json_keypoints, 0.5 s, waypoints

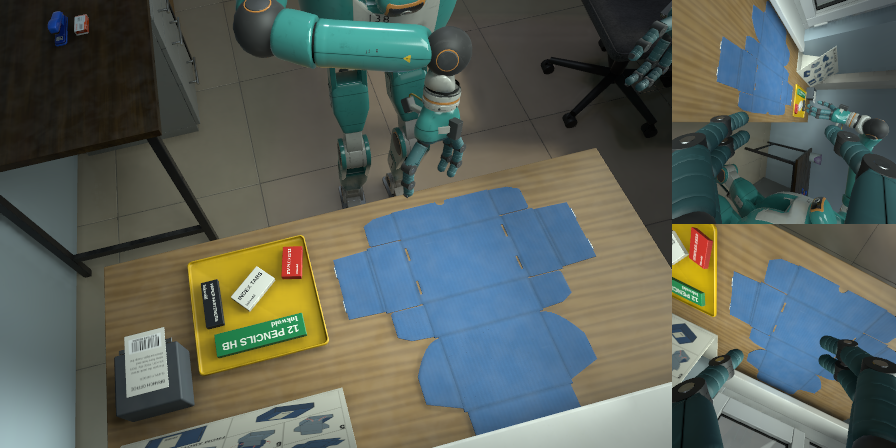R 562 -60 997, 32 -12 -94, -43 87 -26, 84, tips 0 -55 146, 12 47 147, -12 47 147. L 471 358 1062, 39 -80 -46, 7 -48 88, 84, tips 0 55 146, 12 -47 147, -12 -47 147. Base. Camera 1038 -294 1774, -48 5 -88, 22 97 -6
{"right": {"points": [523.3, -45.3, 1109.9, 584.0, -105.3, 1010.8, 539.3, -14.9, 983.7], "thumb": [0.0, -54.5, 145.8], "index": [11.5, 47.1, 146.8], "middle": [-11.5, 47.1, 146.8]}, "left": {"points": [424.5, 453.1, 1117.2, 474.9, 332.7, 1107.3, 468.1, 382.5, 1016.0], "thumb": [0.0, 54.7, 145.7], "index": [11.5, -46.6, 146.6], "middle": [-11.5, -46.6, 146.6]}, "base": [0.0, 0.0, 0.000]}

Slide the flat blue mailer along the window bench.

{"right": {"points": [584.6, -129.0, 1029.3, 672.1, -163.7, 947.2, 629.7, -120.0, 913.2], "thumb": [0.0, -38.8, 145.9], "index": [11.5, 25.2, 146.8], "middle": [-11.5, 25.2, 146.8]}, "left": {"points": [525.4, 370.4, 1063.7, 598.3, 274.1, 1095.3, 588.3, 268.9, 1027.2], "thumb": [0.0, 38.8, 145.8], "index": [11.5, -24.4, 146.7], "middle": [-11.5, -24.4, 146.7]}, "base": [0.1, 0.0, 0.000]}
